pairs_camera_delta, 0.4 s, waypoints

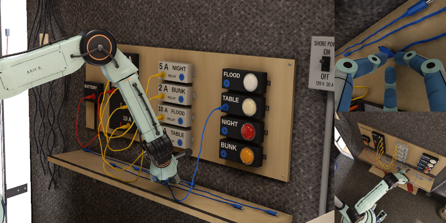R -1 222 1856, 10 47 87, -11 88 -46, 14, tips 0 -15 147, 13 7 147, -13 8 147. Base. Camera 583, 2 -98 -18

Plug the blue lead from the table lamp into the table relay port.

position x=+4 y=+13 z=+18 rotation rx=+0.0 ry=+0.0 rz=-0.1 grip=+1 thumb thumb_x=+0 thumb_y=-1 thumb_z=+1 index index_x=+1 index_y=+0 index_z=+0 middle middle_x=+0 middle_y=+0 middle_z=+0 | base forward=+0 left=+0 turn_left=+0.0
